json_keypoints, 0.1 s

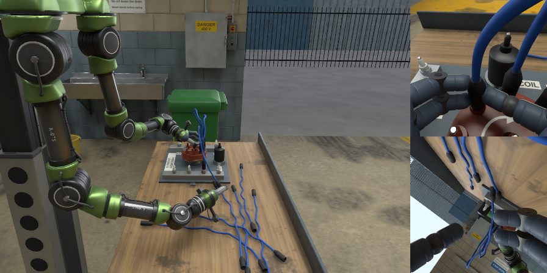R 528 32 104, 34 88 -35, -77 4 -64, 30, tips 0 -24 129, 12 23 131, -12 23 131. L 472 533 117, 90 12 -41, 9 -99 -10, 9, tips 0 11 127, 12 -16 129, -12 -15 131. Base. Camera 476 -1004 750, 1 93 -36, 100 0 1
{"right": {"points": [487.5, -72.9, 146.0, 547.1, 31.0, 120.1, 508.4, 33.1, 88.2], "thumb": [0.0, -24.1, 129.2], "index": [11.5, 23.1, 131.0], "middle": [-11.5, 23.2, 131.1]}, "left": {"points": [363.5, 518.9, 166.2, 473.0, 518.9, 115.1, 470.5, 548.0, 118.1], "thumb": [0.0, 11.3, 126.6], "index": [11.5, -15.7, 128.5], "middle": [-11.5, -14.7, 130.7]}, "base": [0.0, 0.0, 0.000]}

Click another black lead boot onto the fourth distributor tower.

{"right": {"points": [488.7, -71.1, 145.9, 548.3, 32.8, 119.7, 509.5, 34.9, 87.8], "thumb": [0.0, -23.5, 129.1], "index": [11.5, 23.5, 130.7], "middle": [-11.5, 23.6, 131.0]}, "left": {"points": [362.9, 519.1, 164.9, 471.8, 522.6, 113.7, 470.2, 542.5, 115.5], "thumb": [0.0, -8.0, 111.7], "index": [11.5, 0.1, 120.7], "middle": [-11.5, 5.0, 118.7]}, "base": [0.0, 0.1, 0.000]}
